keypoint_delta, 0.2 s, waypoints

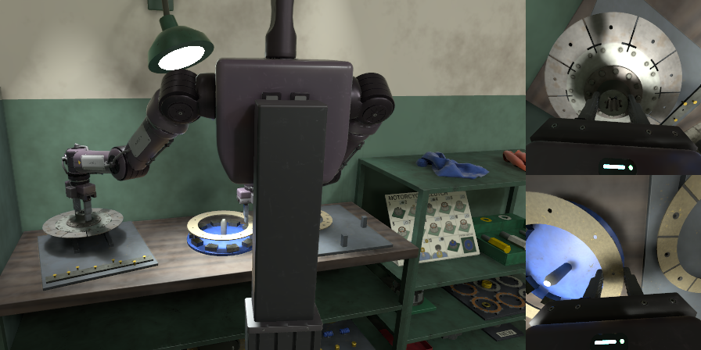R -24 621 1480, 0 100 0, 94 0 34, 36. L -614 578 1375, 0 100 0, 82 0 -57, 48. Base. Camera 689, 1 29 96, 100 -3 0

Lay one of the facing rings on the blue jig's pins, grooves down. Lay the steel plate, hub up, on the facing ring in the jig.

R501506502508499503490499496 L501497499487501509512500492 B500500500
